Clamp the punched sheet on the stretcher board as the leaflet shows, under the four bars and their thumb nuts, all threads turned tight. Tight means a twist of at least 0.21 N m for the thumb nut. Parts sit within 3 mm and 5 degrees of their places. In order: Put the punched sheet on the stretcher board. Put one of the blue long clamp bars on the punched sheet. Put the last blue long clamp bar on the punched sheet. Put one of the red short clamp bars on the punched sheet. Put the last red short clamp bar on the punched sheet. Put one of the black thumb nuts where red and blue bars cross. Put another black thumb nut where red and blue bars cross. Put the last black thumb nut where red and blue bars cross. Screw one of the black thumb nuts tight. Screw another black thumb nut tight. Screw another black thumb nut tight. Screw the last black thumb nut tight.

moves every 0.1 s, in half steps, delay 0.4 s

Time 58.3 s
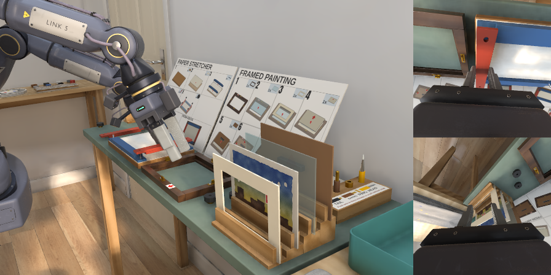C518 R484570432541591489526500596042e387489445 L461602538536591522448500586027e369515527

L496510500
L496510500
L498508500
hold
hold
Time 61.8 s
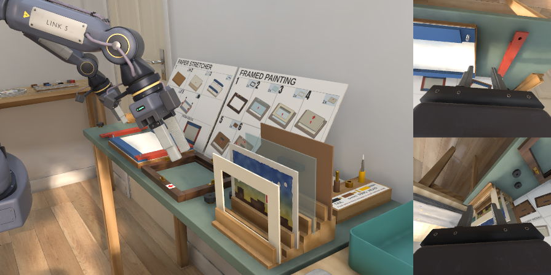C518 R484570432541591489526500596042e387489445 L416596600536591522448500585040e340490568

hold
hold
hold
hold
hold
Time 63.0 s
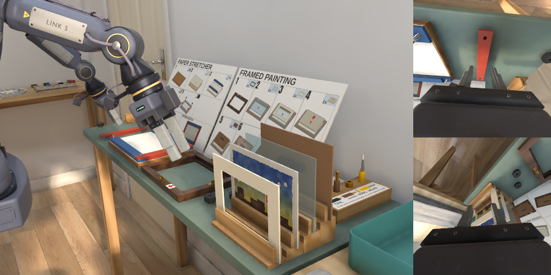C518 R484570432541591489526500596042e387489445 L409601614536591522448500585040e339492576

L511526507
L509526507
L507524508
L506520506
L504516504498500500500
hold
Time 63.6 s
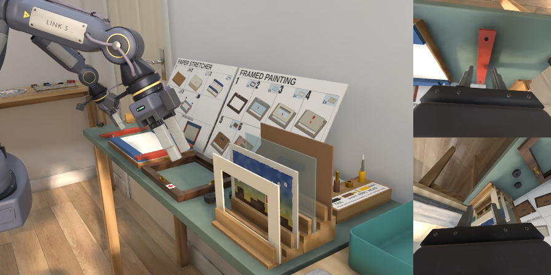C518 R484570432541591489526500596042e387489445 L412607615535591522448500585040e345496578

L498502502500500500500
hold
L498498498500500500460
hold
L498498500
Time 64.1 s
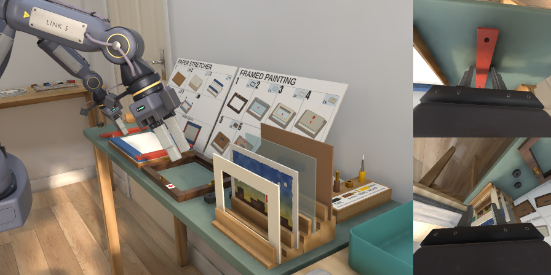C518 R484570432541591489526500596042e387489445 L413612616535591521448500585040e348498580

hold
hold
hold
hold
hold
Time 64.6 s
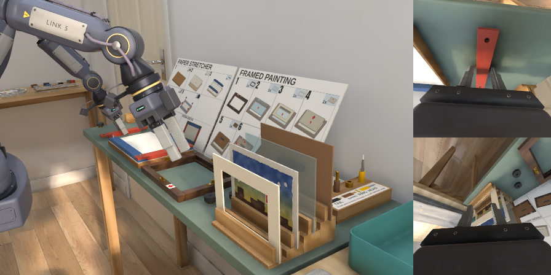C518 R484570432541591489526500596042e387489445 L413612616535591522448500585028e348498580

L498494500
L498484500
L498470500
L498460500
L498460500
L498466500
L498476500
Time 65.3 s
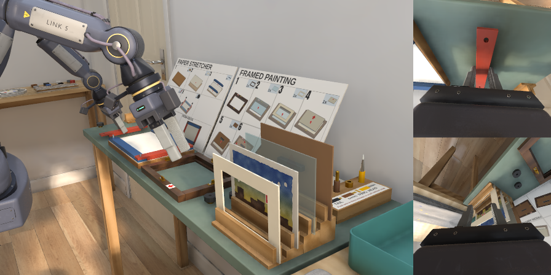C518 R484570432541591489526500596042e387489445 L413609616535591522448500585027e346497579

hold
hold
hold
L505480486
L514462469
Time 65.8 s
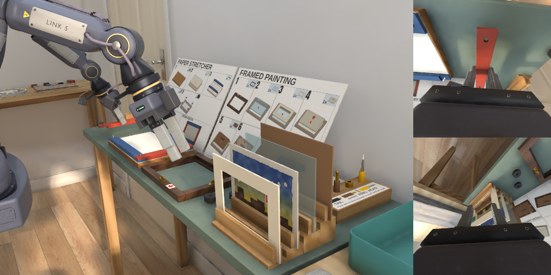C518 R484570432541591489526500596042e387489445 L413601616535591522448500585027e342494578

L526454446
L535460431
L543474419
L544490415
L542514417e540512439
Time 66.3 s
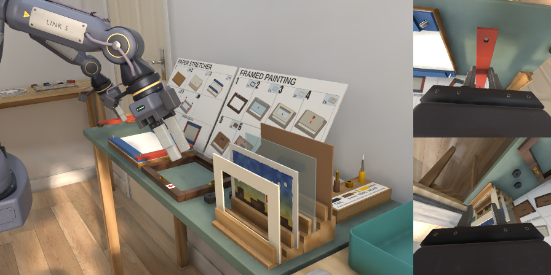C518 R484570432541591489526500596042e387489445 L416596610535591522448500585027e341492573

L537530425
L526532448
L514526471
L503514490
L498504496
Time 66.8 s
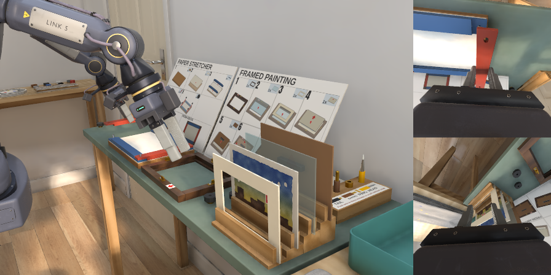C518 R484570432541591489527500596042e387489445 L427596589535591522447500585027e348493558

L498498500
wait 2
L496500504
L497502508
L497502510
L497502510
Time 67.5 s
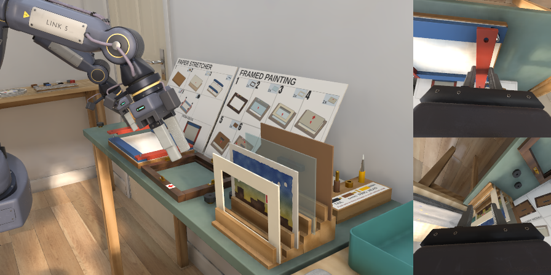C518 R484570432541591489526500596042e387489445 L430599585535591521448500585027e352495556

L495502510
L495502512500500498500
L497502512
L497502510
L497504508
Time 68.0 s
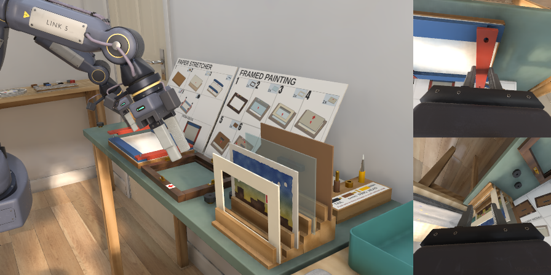C518 R484570432541591489526500596042e387489445 L429600587535591521448500585027e352495557

L495506508
L496508506
L496508504
L498508502
L496510502
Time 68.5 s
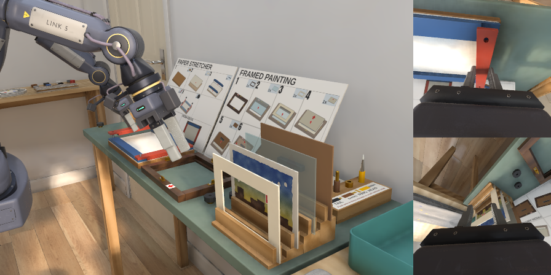C518 R484570432541591489526500596042e387489445 L429602590536591521448500585027e352496559

L496514502
L498514502
L498498500
hold
hold
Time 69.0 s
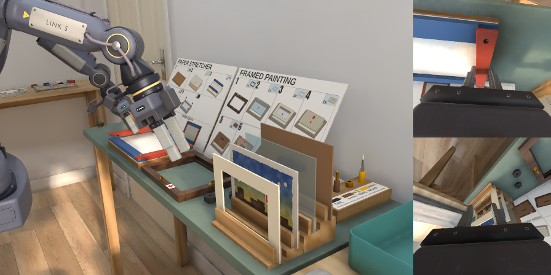C518 R484570431541591489526500596042e387489445 L429603590536591521448501585028e354496560

L496498500
hold
hold
L498500500
L498502500
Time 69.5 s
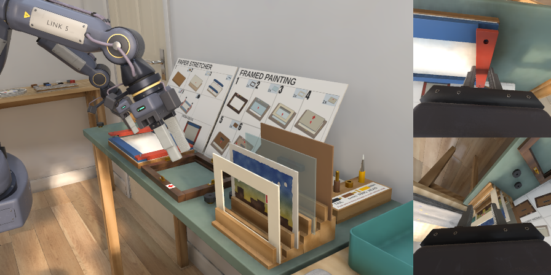C518 R484570432541591489526500596042e387489445 L429603591536591522448500585027e353496559

L496506500
L496508500
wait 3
L498502500
L498504500
hold
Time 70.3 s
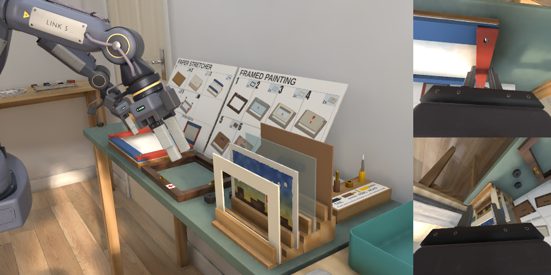C518 R484570432541591489526500596042e387489445 L429605591536591522448501585027e354497559

L498506500
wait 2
L498504502
L500504500
L498504498
L496504498
L496506500
hold
L496504500
L494504502
L496504502
L498504504
L498506502
hold
L500506502
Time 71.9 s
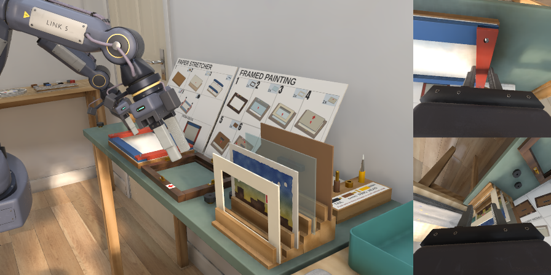C518 R484570431541591489527500596042e387489445 L429605591536591521448501585027e354497560

L502504500
L500504498
hold
L498506496
L498504494
L495504492
L493504492
L491504493
L491504493
